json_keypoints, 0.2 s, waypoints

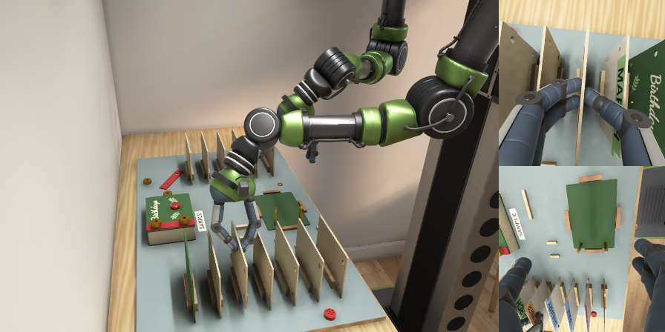R 420 -20 1011, 16 0 -99, -99 -1 -16, 120, tips 0 -69 145, 12 68 147, -12 68 147. L 590 217 946, 0 47 -88, 100 0 0, 0, tips 0 7 144, 12 -7 146, -12 -7 146. Base. Camera 726 867 1484, -21 -85 -48, -97 23 1
{"right": {"points": [400.9, -20.4, 1129.6, 488.7, -19.7, 1022.1, 350.7, -20.5, 1000.2], "thumb": [0.0, -69.3, 145.3], "index": [11.5, 67.5, 146.7], "middle": [-11.5, 67.5, 146.7]}, "left": {"points": [590.0, 160.5, 1052.1, 600.2, 216.7, 946.1, 580.2, 216.7, 946.0], "thumb": [0.0, 7.4, 144.5], "index": [11.5, -7.0, 146.2], "middle": [-11.5, -7.0, 146.3]}, "base": [0.0, 0.0, 0.000]}

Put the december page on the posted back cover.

{"right": {"points": [397.7, -16.2, 1130.1, 490.4, -14.0, 1027.0, 354.4, -14.5, 998.4], "thumb": [0.0, -68.7, 145.8], "index": [11.5, 67.8, 146.6], "middle": [-11.5, 67.8, 146.6]}, "left": {"points": [588.8, 156.6, 1091.2, 600.4, 213.3, 985.6, 580.4, 213.3, 985.3], "thumb": [0.0, -8.5, 135.9], "index": [11.5, 7.3, 139.5], "middle": [-11.5, 7.6, 139.7]}, "base": [0.4, 0.3, 0.001]}
